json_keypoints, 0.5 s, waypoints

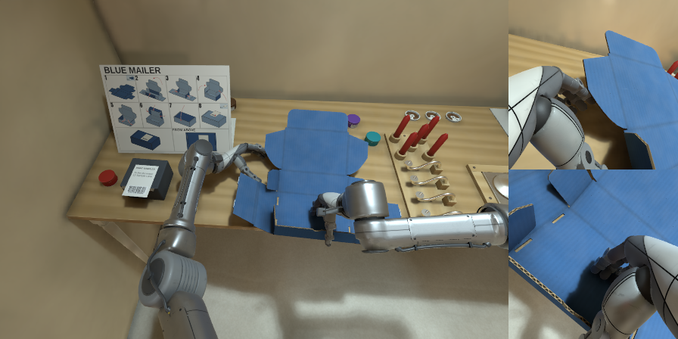R 578 111 35, -30 9 -95, 95 13 -29, 95, tips 10 -4 134, 25 106 135, 7 107 135, -11 107 131. L 776 288 43, -15 -85 -51, -98 19 -3, 91, tips 10 3 134, 25 -105 135, 7 -104 135, -11 -105 131. Base. Camera 253 273 743, 59 5 -81, 7 -100 -1
{"right": {"points": [614.2, 101.0, 149.2, 523.5, 103.9, 52.0, 632.2, 118.8, 18.6], "thumb": [9.6, -4.3, 133.9], "index": [24.8, 106.5, 135.5], "middle": [6.5, 106.6, 134.6], "ring": [-11.5, 107.1, 131.5]}, "left": {"points": [794.2, 389.8, 104.5, 721.6, 299.0, 41.3, 830.8, 277.4, 45.1], "thumb": [9.9, 2.9, 133.6], "index": [25.1, -104.9, 135.4], "middle": [6.6, -104.5, 135.2], "ring": [-11.2, -105.1, 131.5]}, "base": [0.0, 0.0, 0.000]}

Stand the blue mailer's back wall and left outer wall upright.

{"right": {"points": [614.8, 101.0, 131.3, 517.9, 103.4, 39.9, 625.4, 119.6, -0.3], "thumb": [10.4, -1.6, 134.4], "index": [24.4, 106.5, 135.1], "middle": [8.5, 116.0, 136.7], "ring": [-12.1, 107.3, 131.1]}, "left": {"points": [755.7, 362.9, 105.0, 661.3, 285.2, 54.5, 763.2, 239.9, 56.8], "thumb": [10.0, 2.1, 133.6], "index": [25.0, -104.0, 135.3], "middle": [6.6, -103.8, 135.2], "ring": [-11.2, -104.5, 131.4]}, "base": [-0.1, 0.0, 0.000]}
